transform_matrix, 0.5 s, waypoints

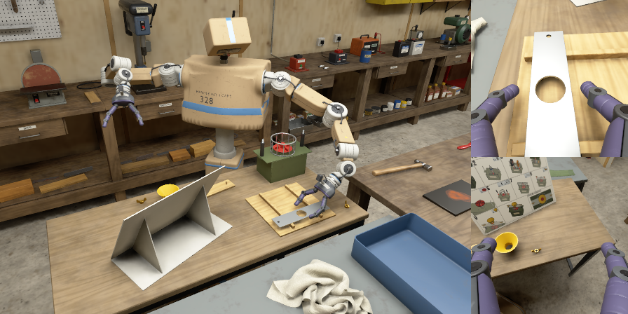R 441 -319 319, 75 32 -57, 40 -92 1, 126, tips 0 -74 146, 0 74 147. L 469 460 43, 55 -61 -58, -74 -67 0, 77, tips 0 47 147, 0 -46 147. Base. Camera 1640 442 924, -85 -20 -49, -23 97 1
right matrix: 0.523 0.400 0.752 0.441 0.238 -0.916 0.322 -0.319 0.818 0.010 -0.575 0.319; gripper: 0.126; thumb: 0.000 -0.074 0.146; index: 0.000 0.074 0.147
left matrix: 0.384 -0.743 0.548 0.469 -0.429 -0.670 -0.606 0.460 0.817 -0.002 -0.576 0.043; gripper: 0.077; thumb: 0.000 0.047 0.147; index: 0.000 -0.046 0.147
base: 0.000 0.000 0.000

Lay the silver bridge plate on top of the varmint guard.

right matrix: 0.523 0.400 0.752 0.441 0.237 -0.916 0.323 -0.319 0.819 0.010 -0.574 0.319; index: 0.000 0.073 0.147
left matrix: 0.379 -0.743 0.552 0.474 -0.432 -0.669 -0.604 0.453 0.818 -0.010 -0.575 0.027; gripper: 0.076
